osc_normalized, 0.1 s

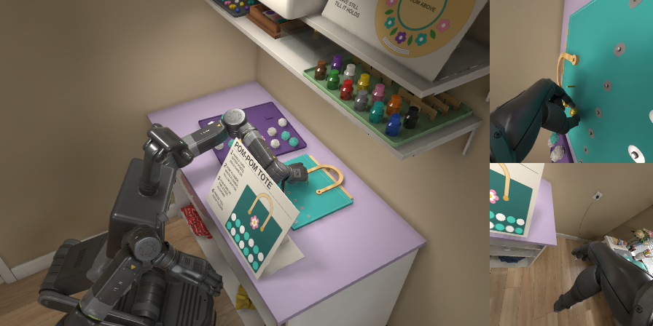R 320 -347 1043, 0 0 -100, 100 0 0, 96, tips 15 -12 123, 21 106 124, 4 106 125, -13 107 122, -28 104 102. L 611 270 830, -13 61 -78, -98 -21 0, 6, tips 15 -32 124, 16 -62 125, 6 -43 74, -10 -40 66, -22 -39 59. Base. Camera 514 -955 2060, -6 73 -68, 100 6 -3

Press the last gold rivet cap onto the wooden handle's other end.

[0.000, 0.000, 0.000, 0.000, 0.000, 0.000, -1.00, 0.000, 0.000, 0.000, 0.000, 0.000, 0.000, 0.000, 0.000, 0.000, 0.000, 0.000, 0.000, 0.000, 0.000, 0.000, -0.003, 0.001, 0.009, -0.061, -0.014, 0.006, 1.00, 0.000, 0.000, 0.000, -0.002, -0.006, 0.004, 0.000, 0.000, 0.000, 0.000, 0.000, 0.000, 0.003, 0.003, -0.007, 0.000, 0.000, 0.000]
